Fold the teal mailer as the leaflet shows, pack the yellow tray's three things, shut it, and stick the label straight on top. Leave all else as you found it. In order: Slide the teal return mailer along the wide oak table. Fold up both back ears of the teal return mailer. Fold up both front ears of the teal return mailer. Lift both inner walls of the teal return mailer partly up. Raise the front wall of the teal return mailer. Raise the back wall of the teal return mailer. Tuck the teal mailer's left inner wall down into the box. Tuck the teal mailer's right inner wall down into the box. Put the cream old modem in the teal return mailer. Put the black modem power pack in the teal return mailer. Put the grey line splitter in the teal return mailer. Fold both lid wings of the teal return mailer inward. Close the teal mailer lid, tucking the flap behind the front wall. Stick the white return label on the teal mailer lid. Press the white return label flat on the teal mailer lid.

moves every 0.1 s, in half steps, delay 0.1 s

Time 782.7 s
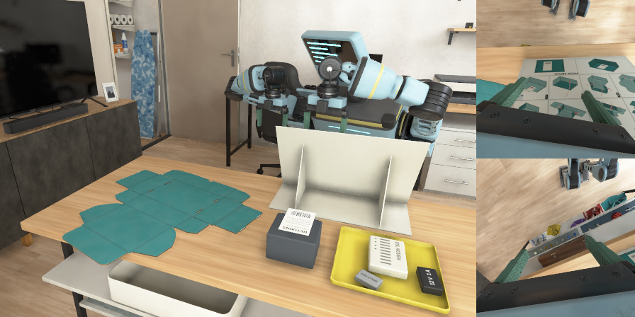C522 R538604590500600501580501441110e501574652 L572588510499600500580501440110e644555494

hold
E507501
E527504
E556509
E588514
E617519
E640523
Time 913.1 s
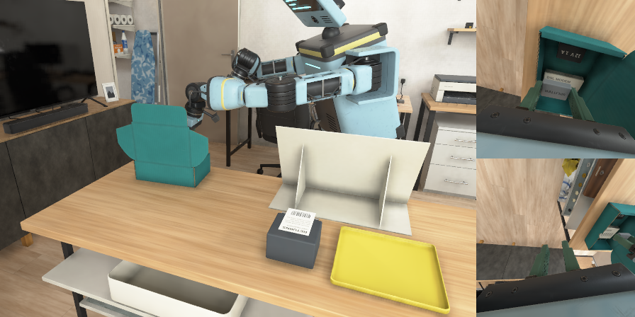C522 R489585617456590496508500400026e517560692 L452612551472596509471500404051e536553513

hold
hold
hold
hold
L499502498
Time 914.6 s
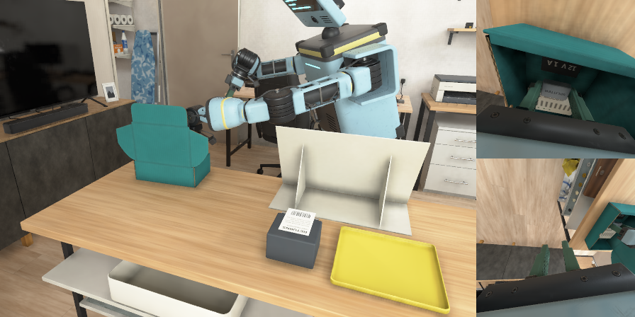C522 R489585617456590496508500400026e517560692 L449633546472596508471500404051e536564518

L498526500
L500516500
L500508500
L500506500500500500510
L500502500500500500509
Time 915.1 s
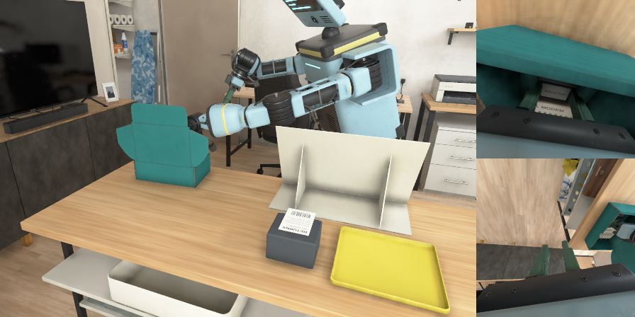C522 R489585617456590496508500400026e517560692 L449639546472596508471500404053e536567521

hold
hold
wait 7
L502502500
hold
hold
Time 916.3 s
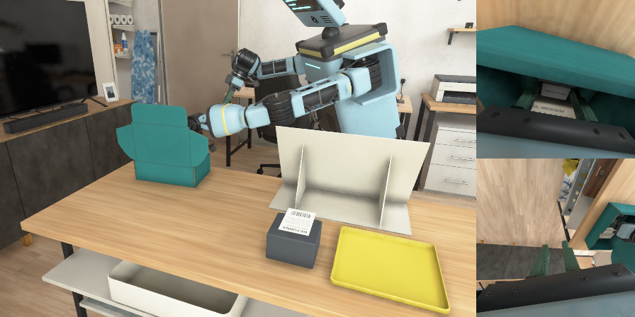C522 R489585617456590496508500400026e517560692 L449639546472596508471500404060e536568520

hold
R482484508498480501500e505472532 L500476500e498482489
R461470516497460503503e512458556 L500450500e497470479
R454462522495452503500 L500424500e498460473
R456466523496452501504 L501420502e500460475
R456462521495452503500 L498416500
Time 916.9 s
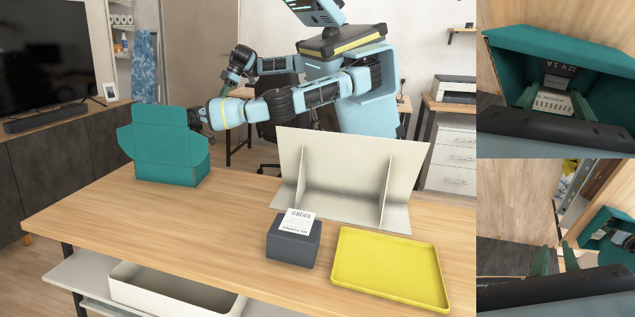C522 R482581620457589485531498405026e519555701 L449630546472596508471500404060e536562517

R458464521495452503500 L505424503500504500496
R458464521495450503500 L525418524505520503500
R458464521497450503500 L547406546509538506494
R458464521497452503500 L559402557511548507500e523466446
R458464521497452503503 L557400554512550509496e521464456
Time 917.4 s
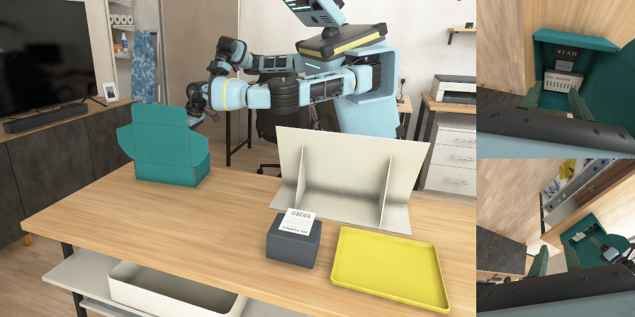C522 R470570626469587461572495431030e523551709 L456604552471594517454502411052e539551504

R460464523495452503500 L543402526512550509500
R460464521495450503500 L527398492512552509496
R460468522497452503500 L512400458513552507500
R460466522497452503500 L502400439515552508496
R460464523497452503500 L498400430515552508500
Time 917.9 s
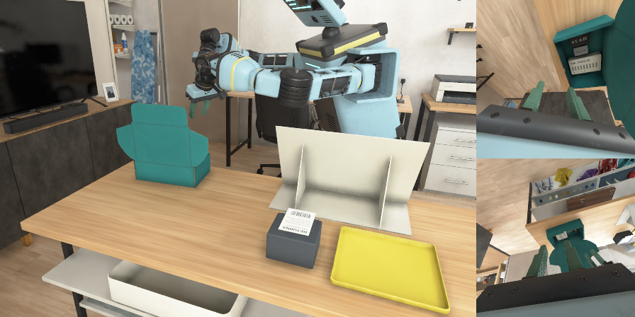C522 R459560632487584447595495469033e520547704 L464578551477589540419505441040e544544496

R462466524497452503503 L498400430512550509496
R466470523497458503500 L500412438510544509500
R471474520497464503500 L498426446508538508500
R476478517498470501500 L498438454506534508500
R485486511500482502500 L500460473505522505500
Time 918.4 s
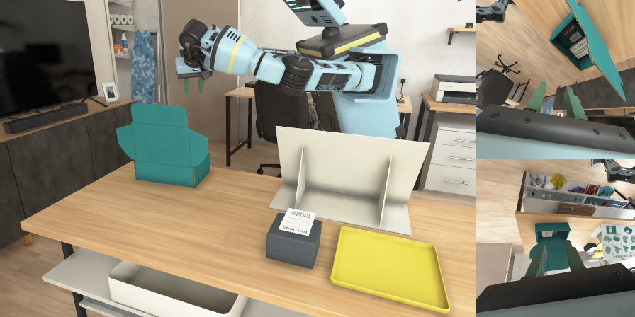C522 R451552637506582443600497506036e515538691 L463556536489583554403504476036e542535500

hold
hold
hold
hold
B500499501
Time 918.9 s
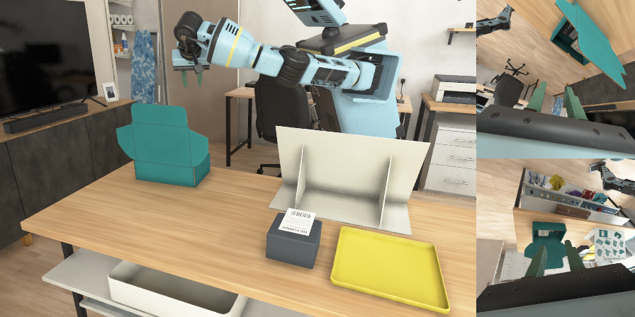C522 R449550638509582444599498514036e514533685 L463551532493582557401502485036e540531504

B501497503
B502495506
B503492509
B504489511
B504487513
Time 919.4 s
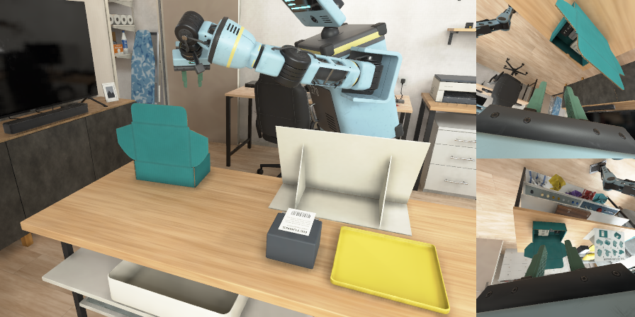C522 R447550638510582444599498515036e512533686 L463551532492582557401502483036e540531505

B505486515
B506484517
B507481520
B507479522
B508477524
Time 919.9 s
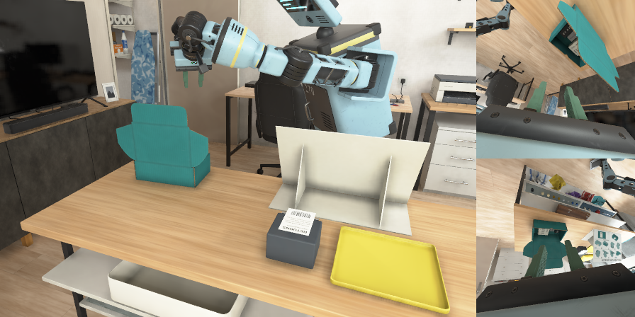C522 R442550635514582445598498521036e503533687 L464551530489582556403502478036e543531508

B509476526
B509474528
B510472530
B511470531
B512469533
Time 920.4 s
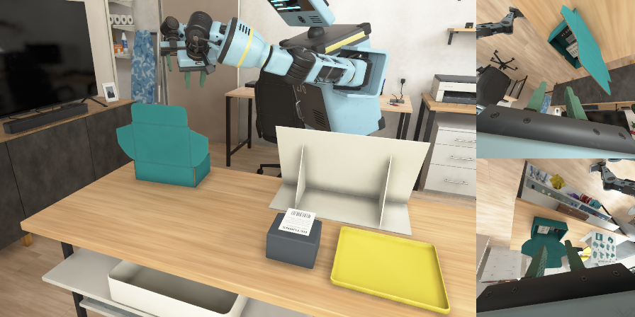C522 R433550630519582446595498531036e489533688 L466551528483582555405502468036e546531514

L497500501 B512468535
B512466536
B513465537
B514464538
B514463540
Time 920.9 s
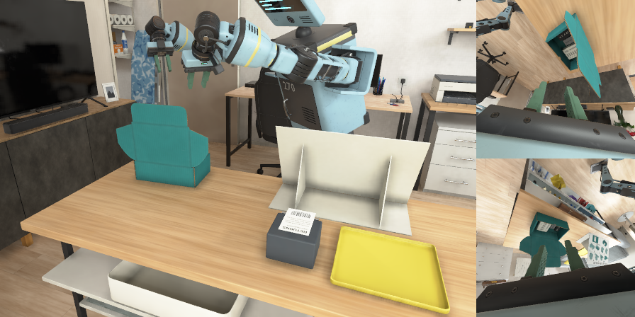C522 R421550622527582449590498544036e466533686 L468551525475582552411502455036e550531524

B514462541
B515462541
B515461542
B515460543
B515459543
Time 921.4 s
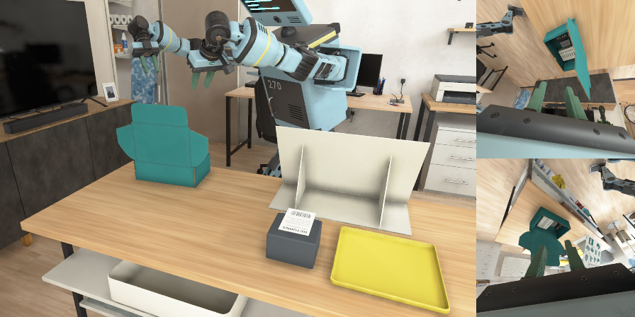C522 R411550612533582454583498556036e448533683 L471551523468582548418502443036e552531532

B515459543
B515460543
B516460544
B516460543
B515460543
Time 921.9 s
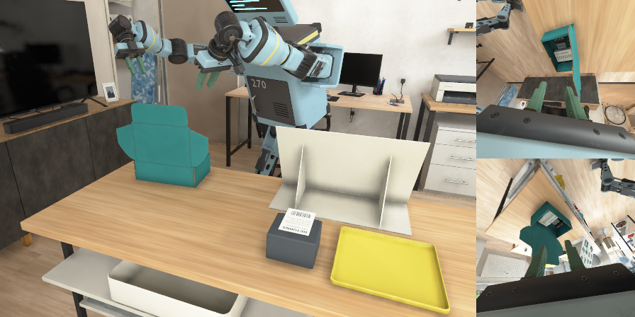C522 R401550598540582460573498569036e426533674 L474551521461582542428502430036e553531542

B515460542
B515461542
B514461541
B514463540
B514464539
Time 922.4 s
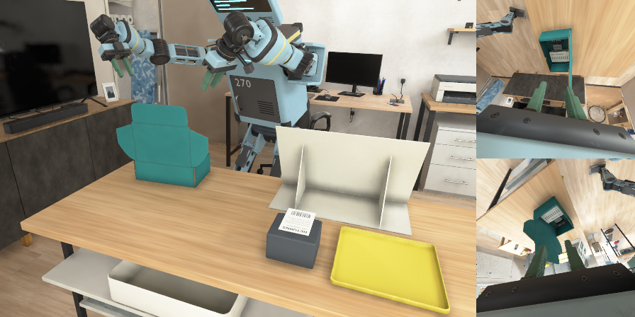C522 R393550584546582467561498579036e406533663 L478551519455582535440502420036e552531553

B513465538
B513465537
B512466535
B512468534
B511469533
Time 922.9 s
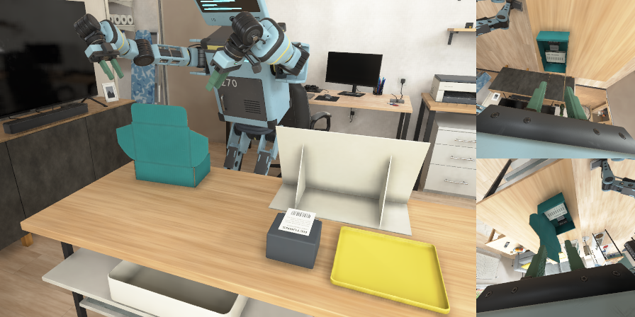C522 R388551569551582474548498588036e388533648 L482551518450582528453502412036e550531563

B511471531
B510473529
B509475527
B508476525
B508478523
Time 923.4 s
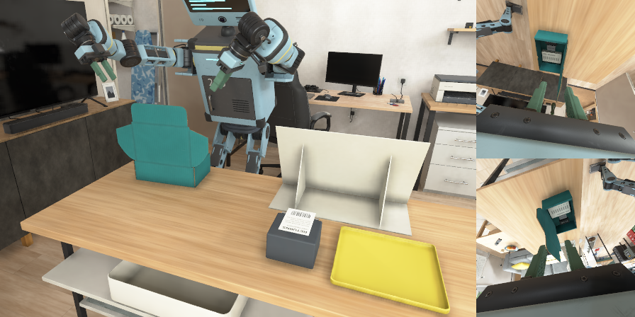C522 R386551559553582479539498592036e379533639 L485551517447582523463502407036e548531569

B507480521
B506482519
B506484517
B505487515
B504489512
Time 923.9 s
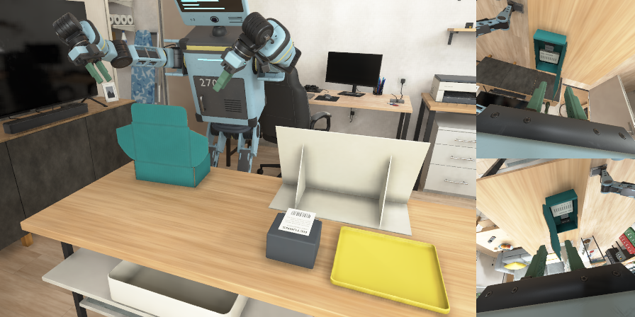C522 R385551551555582483532498595036e372533630 L487551517446582519470502405036e546531573

B503491510
B502493507
B502495505
hold
hold
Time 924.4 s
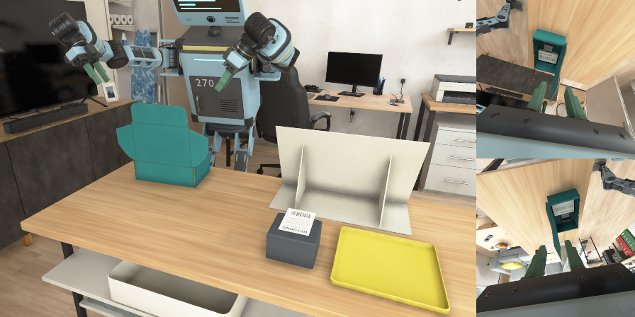C522 R385550548555582485529498596036e369533626 L488551517445582517473502404036e545531575

hold
hold
hold
hold
hold
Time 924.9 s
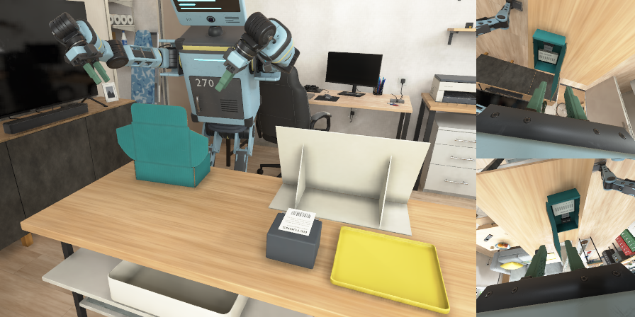C522 R385550548555582485528498596036e369533626 L488551517445582517473502404036e545531575

hold
R500502500 L500502500
R500514498e501520494 L500514498e497522494
R500532498502500500500e498548488 L500532498502500500500e498550488
R502550498504500499500e493570485 L500550498e499574484
R502552498e491576487 L500554498502500500500e503580483
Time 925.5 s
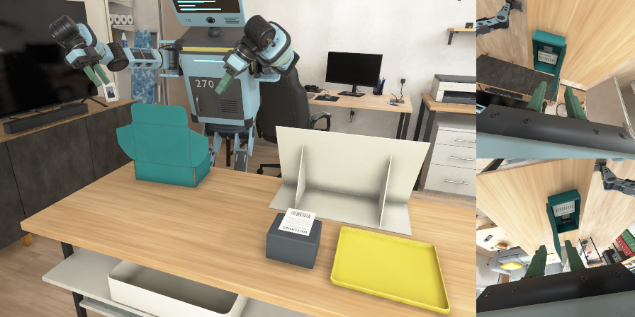C522 R385554547555582486528497596036e369538625 L488555517445582517473503404036e544536574

R500548500e492574489 L500548500e503576485
R500544502e494568491 L500544502e502568487
R500536502e496556491 L500534500e500556490
R500532500e496550493 L500532500e498552492
R500534500e496550493 L500534502e498552492
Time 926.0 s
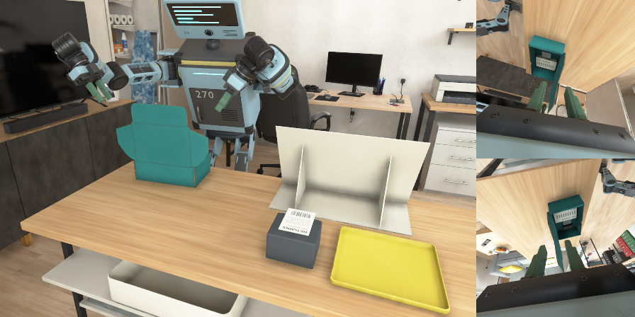C522 R385568547555582486529497596036e367560622 L488568517445582518473503404036e545558570

R502534500e498550492 L500536502e498552492
R502538500e498554492 L500538500e496554493
R500540500e498556492 L500540500e496556493
R500540500e499556494 L500540500498500500500e496558493
R500538500498500500500e497554494 L500540500e495558493
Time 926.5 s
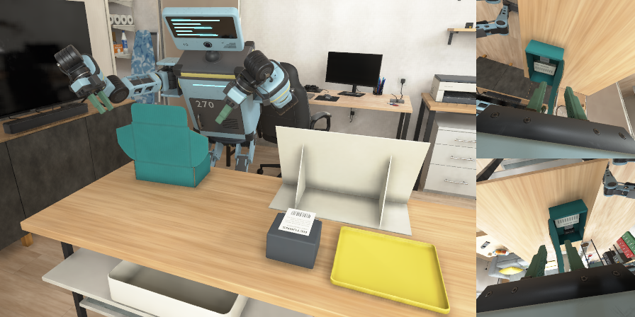C522 R385577547555582486528497596036e366571620 L488578517445582518473503404036e544570569

R502536502e495550497 L500538502e493554493
R500530502e495540497 L500530502e491546494
R500516502e495526497 L500516500e491532494
Re498512498 Le491514498
L500498500498500500500
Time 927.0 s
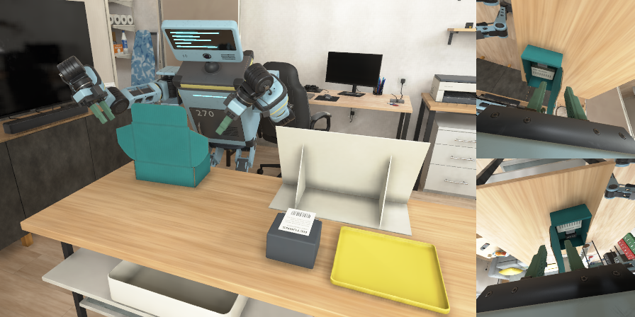C522 R385586547555582486529498596036e365583619 L488586517445582517473503404036e542583567

hold
R500506500500500500500
hold
R502504491 L491506498
R513514471e512480489 L469516486502502500500e483482497
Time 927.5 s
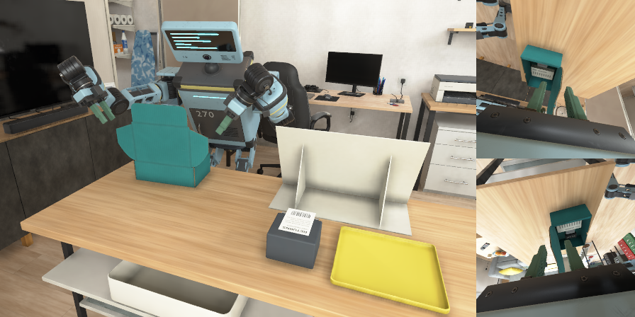C522 R385586547555582485529498596036e365583619 L488586517445582517473502404036e542584567

R519520460502500500500e518472486 L455520478504502499500e471466498
R511514471e513480491 L471514485e479476498
L491504496
L500500500
hold
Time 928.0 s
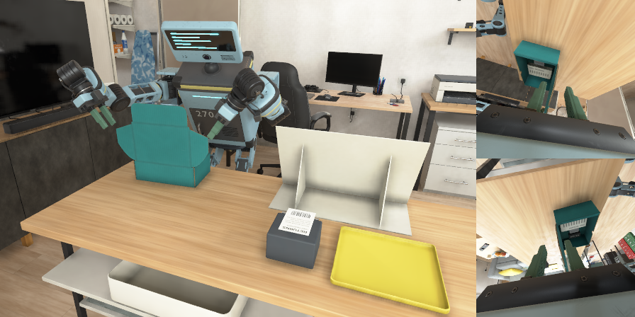C522 R388588541555582486528497596036e368578617 L481589514446582519472503404036e538579567

R506508499500500500497 L494508501500500498497
R520526496e491518506 L483526505e507514503
R533542493e491530506 L469542508500500500497e505526503
R539550492500502500500 L465550509e500534502
R537546493500502500487 L467546510500500502490
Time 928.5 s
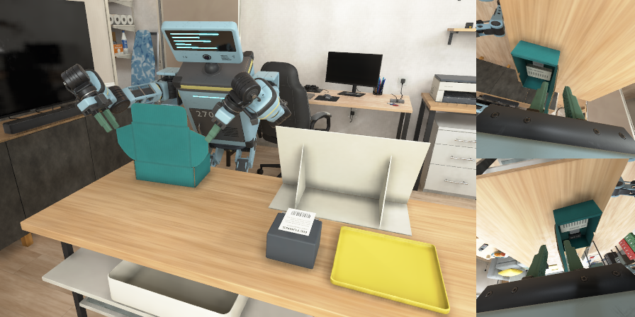C522 R393594541555582486529497596033e367584618 L477595515446582518472503404030e538584567

R524532497 L479532508
R512516498 L491516504
L496504501
R502502500
R500500500500500498480 L500500500500500500480
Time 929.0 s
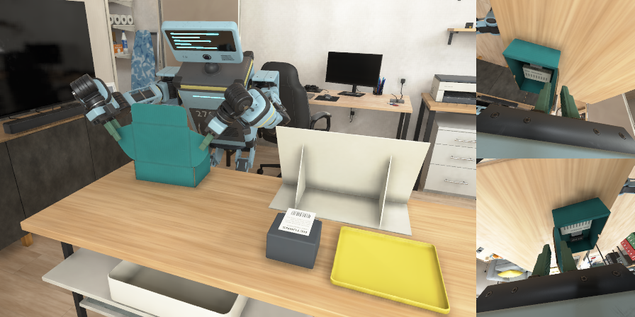C522 R397600540555582486529497596020e368587618 L473601517445582518472503404020e538587567

hold
R498500500500500500500
hold
L500500500
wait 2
R501500506500514502500 L501500506502486498500
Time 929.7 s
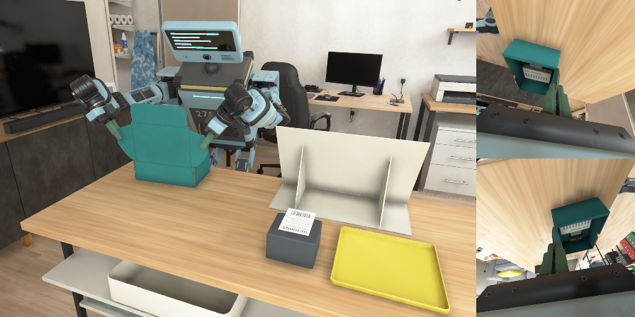C522 R398600540556582486529497596003e368588618 L473601517445582518472503404002e538587567

R504500511500532502500 L503500514502470498500
R510500520498550502500 L503500524502452498500
R515500526498564502500 L502500530501438496500
R521500526500572502500 L496502533501426496500
R527498525500578502500 L493502536501420496500
